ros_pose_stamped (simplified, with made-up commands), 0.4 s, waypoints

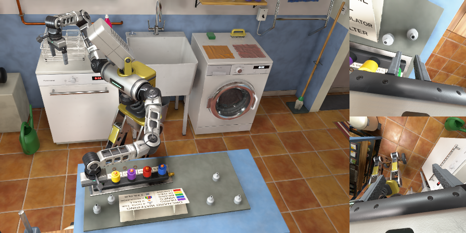R 251 -316 418, 0 0 -100, 0 -100 0, 110. L 545 346 126, -1 -1 -100, 86 -51 0, 30. Base. Camera 990 1098 1316, -60 -46 -65, -66 75 8
right_pose: {position: {x: 0.2507, y: -0.3163, z: 0.4180}, orientation: {x: 1.000, y: 0.000, z: 0.001, w: 0.000}}
right_gripper: {position: 0.1100}
left_pose: {position: {x: 0.5450, y: 0.3460, z: 0.1256}, orientation: {x: 0.869, y: 0.495, z: -0.005, w: 0.002}}
left_gripper: {position: 0.0298}
base: {forward: 0.0000, left: 0.0000, turn_left: 0.000}

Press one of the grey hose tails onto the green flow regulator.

right_pose: {position: {x: 0.2509, y: -0.3160, z: 0.4181}, orientation: {x: 1.000, y: 0.000, z: 0.000, w: 0.000}}
left_pose: {position: {x: 0.5708, y: 0.3713, z: 0.0936}, orientation: {x: 0.898, y: 0.441, z: 0.000, w: -0.002}}
